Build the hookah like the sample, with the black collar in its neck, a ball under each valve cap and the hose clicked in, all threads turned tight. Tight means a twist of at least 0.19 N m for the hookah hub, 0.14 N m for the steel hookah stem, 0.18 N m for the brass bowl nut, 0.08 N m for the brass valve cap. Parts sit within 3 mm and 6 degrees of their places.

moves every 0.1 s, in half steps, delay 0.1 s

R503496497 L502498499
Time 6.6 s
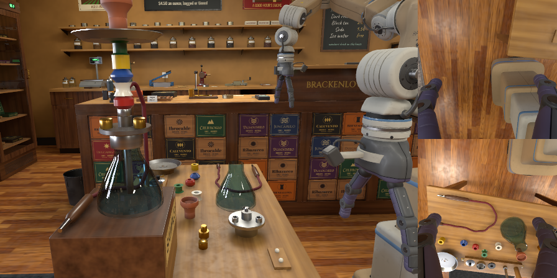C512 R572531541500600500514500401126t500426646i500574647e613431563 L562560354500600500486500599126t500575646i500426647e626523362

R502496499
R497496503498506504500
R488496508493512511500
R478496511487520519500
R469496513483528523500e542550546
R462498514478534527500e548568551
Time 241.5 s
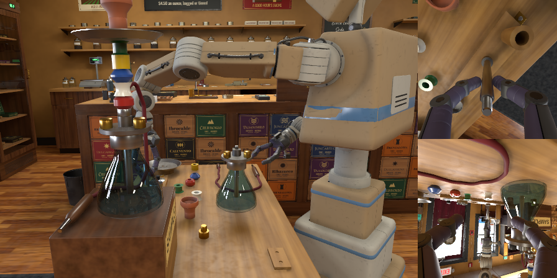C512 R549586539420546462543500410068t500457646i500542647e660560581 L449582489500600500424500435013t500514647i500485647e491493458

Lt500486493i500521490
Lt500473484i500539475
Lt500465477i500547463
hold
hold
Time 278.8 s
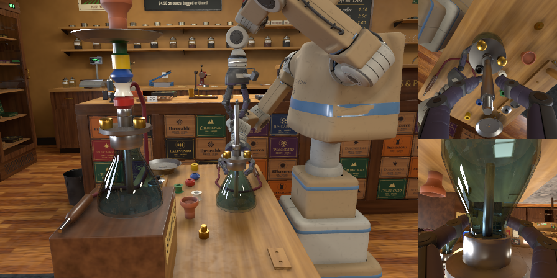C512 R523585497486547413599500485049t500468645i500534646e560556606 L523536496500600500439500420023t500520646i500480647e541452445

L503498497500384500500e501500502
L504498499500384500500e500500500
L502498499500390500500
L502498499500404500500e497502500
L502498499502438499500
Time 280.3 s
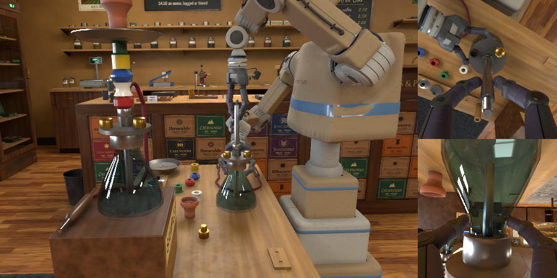C512 R523585497486547413599500485049t500468645i500534646e560556606 L523536495500600500548500412013t500515646i500486647e541452445

L502498499500530500500t500486494i500521490
L502498499500556500500t500473485i500538475
L502498499500584500500t500465477i500547462e512484505
L502496499501602502500i500546463
L502496499501614502500t500466478i500547463
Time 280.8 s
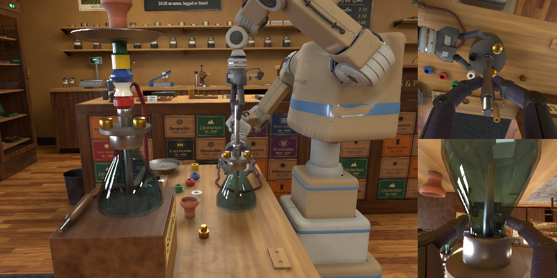C512 R524585497487547413599500485049t500468645i500534646e560556606 L524536495501600500504500400008t500513645i500488646e543450446

L502496499501616502500
L500496500498616501500
L500496500498614501500e519482513
L501496502500614500500
L500496500500616500500
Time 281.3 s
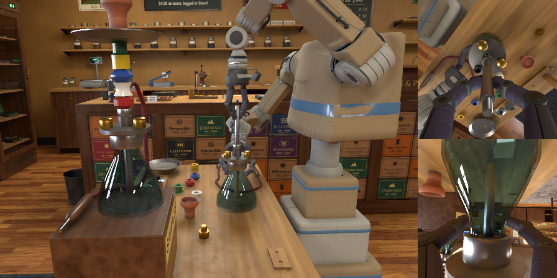C512 R524585497487547413599500485049t500468645i500534646e560556606 L524536495500600500417500444008t500513645i500488646e547446447

L500496500501616502500
L501496502501614502500e519482510
L501496502501616502500
L501496502500614500500
L501496502500616500500
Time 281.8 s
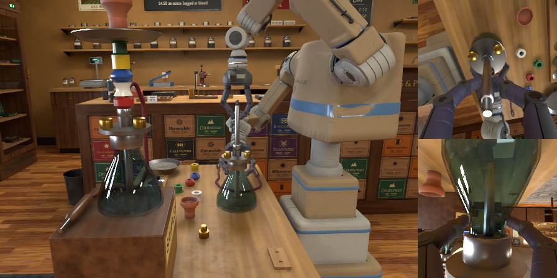C512 R524585497487547413599500485049t500468645i500534646e560556606 L524536495500600500405500532008t500513645i500488646e550443449

L501496502501616502500e520484514
L501496502501614502500
L501496502501616502500e509494508
L501496502501614502500
L501496502501614502500e499502498
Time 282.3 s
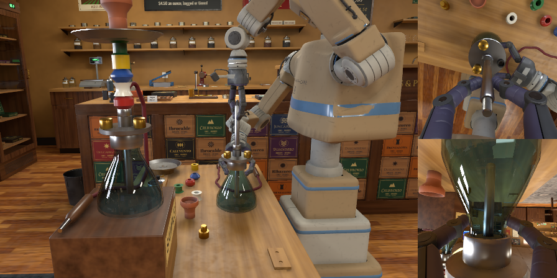C512 R524585497487547413599500485049t500468645i500534646e560556606 L524536495500600500488500599008t500513645i500488646e555439452

L501496502500616500500e497502500
L500496503500614500500e493504498
L501496502500614500500
L501496502501610502500e499502498
L501496502500606500500
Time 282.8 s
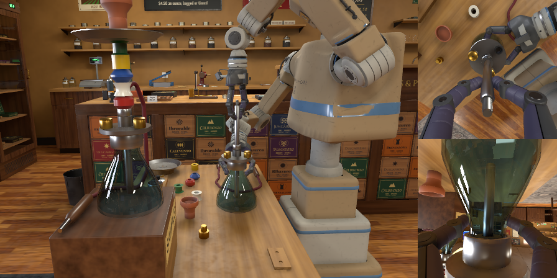C512 R524585497487547413599500485049t500468645i500534646e560556606 L524536495500600500578500562008t500513645i500488646e555439452

L501496502500594500500
L501496502500560500500
hold
L501496502500504500500
hold
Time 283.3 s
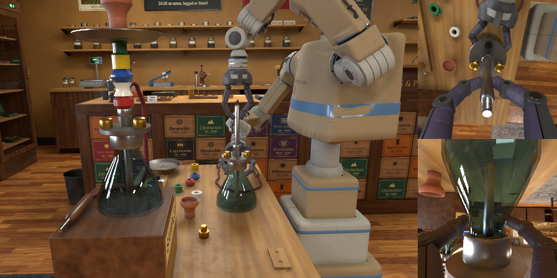C512 R524585497487547413599500485049t500468645i500534646e560556606 L524536495500600500599500512008t500513645i500488646e556439453

Lt500474485i500538475
Lt500490496i500515494
L501494502t500501500i500499500
Lt500503500i500497500
Lt500504500i500496500
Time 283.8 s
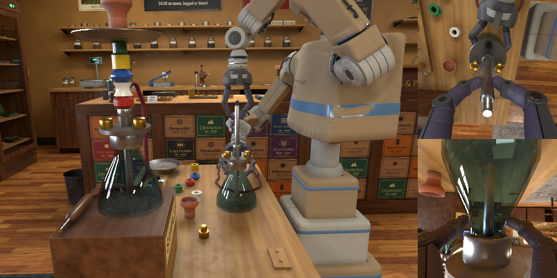C512 R524585497487547413599500485049t500468645i500534646e560556606 L524536495500600500599500512012t500515646i500486647e556439453

hold
hold
Lt500501500i500497500
Lt500501500
Lt500501500
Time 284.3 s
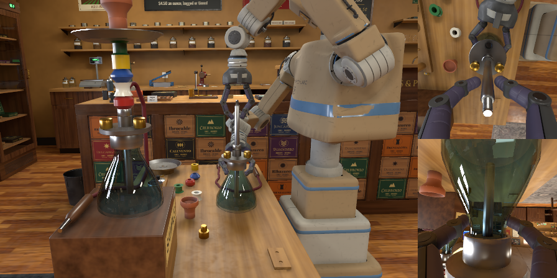C512 R524585497487547413599500485049t500468645i500534646e560556606 L523536495500600500599500512019t500518646i500483647e556439453

L502498499500496500500
L502498499500474500500t500501500
L503498497500446500500
L503498497501416502500
L503498500501398502500
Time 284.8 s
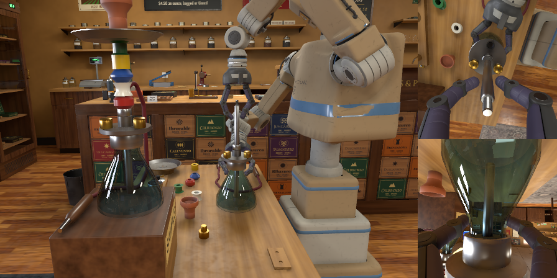C512 R523585497486547413599500485049t500468645i500534646e560556606 L524536495500600500593500537022t500520646i500481647e554440451

L503498500500390500500
L502498499500388500500
L503498497500386500500
L503498497500388500500
L502498499500384500500e485512492
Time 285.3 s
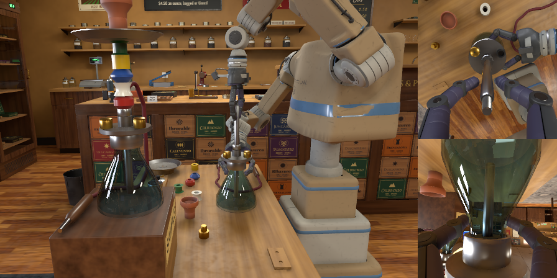C512 R523585497486547413599500485049t500468645i500534646e560556606 L524536495500600500520500598022t500520646i500481647e549444448

L502498499501384502500
L503498500500388500500
L504498499500386500500
L502498499500386500500
L502498499500388500500
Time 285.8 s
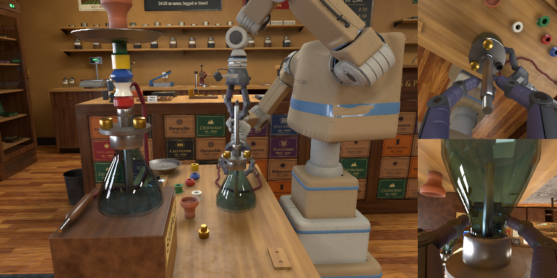C512 R523585497486547413599500485049t500468645i500534646e560556606 L524536495500600500427500568022t500520646i500481647e545448446

L503498500500388500500e489514499
L503498500500384500500
L504498499500384500500
L503498497500388500500
L502500499500388500500e489514499
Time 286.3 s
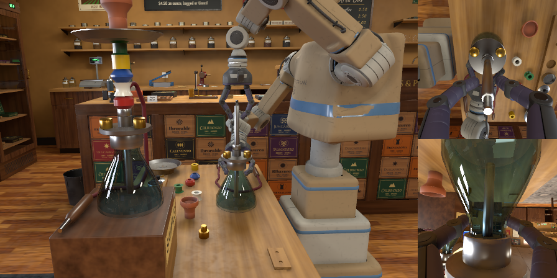C512 R523585497486547413599500485049t500468645i500534646e560556606 L524536495500600500404500474022t500520646i500481647e542452445

L502498499500388500500e498502501
L502498499500386500500
L503498500500388500500e496504501
L503498500500386500500e501498502
L502498499500386500500
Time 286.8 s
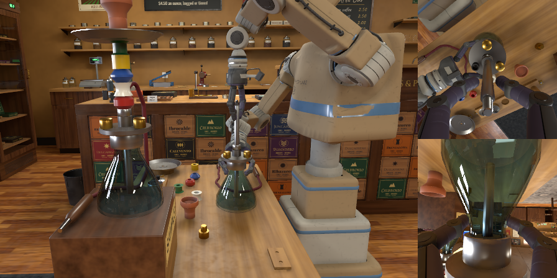C512 R523585497486547413599500485049t500468645i500534646e560556606 L523536495500600500471500404022t500520646i500481647e541452445

L502498499500394500500e502498499
L502498499500406500500
L503496497500440500500e502496499
L504498499501476502500
hold
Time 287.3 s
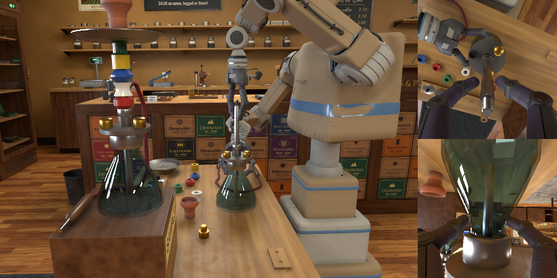C512 R523585497486547413599500485049t500468645i500534646e560556606 L524536495500600500544500410022t500520646i500481647e542452445

hold
L502498499502502499500t500496500i500505500
hold
L502498499499502498500i500505500
L502498499500504500500t500496500i500505500
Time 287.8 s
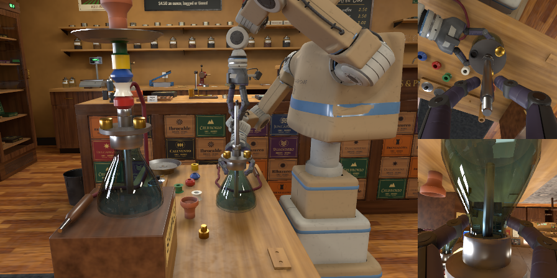C512 R523585497486547413599500485049t500468645i500534646e560556606 L524536495500600501544500410015t500516646i500484647e541452445

L502498499500506500500i500501500
L502498499500510500500t500495498i500509496
L502498499500530500500t500482491i500529484
L502498499500554500500t500470482i500544469
L502498499500582500500t500467479i500546464
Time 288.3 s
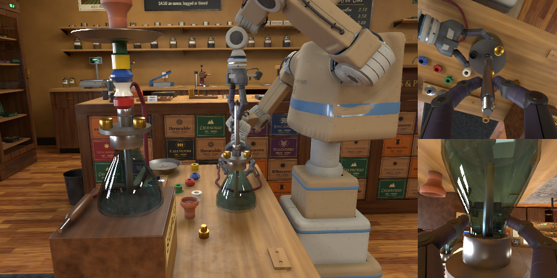C512 R523585497486547413599500485049t500468645i500534646e560556606 L524536495501600500529500404010t500514645i500488646e542452445

L502496499501600502500t500467479i500546464e515484505
L502496499501610502500
L500496497501610502500
L499496498500608500500
L500496500500610500500e516482510
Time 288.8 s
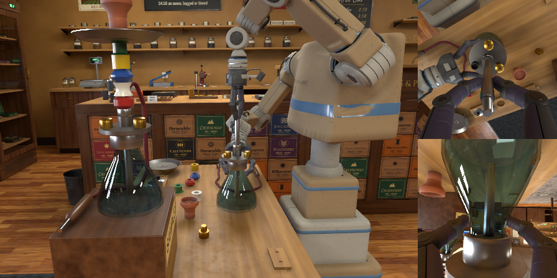C512 R524585497487547413599500485049t500468645i500534646e560556606 L524536495500600500451500413008t500513645i500488645e545449446

L500496500501610502500
L500496500501612502500
L500496500501610502500
L500496500500612503500
L500496500500612503500e520482514
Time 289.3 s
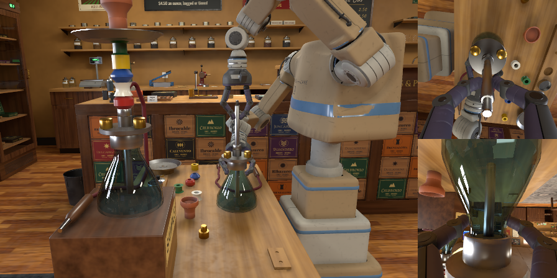C512 R524585497487547413599500485049t500468645i500534646e560556606 L524536495501600500400501502008t500513644i500488645e549444448

L501496502500610500500
L501496502500610500500
L500496500501610502500
L501496502501610502500
L501496502501610502500
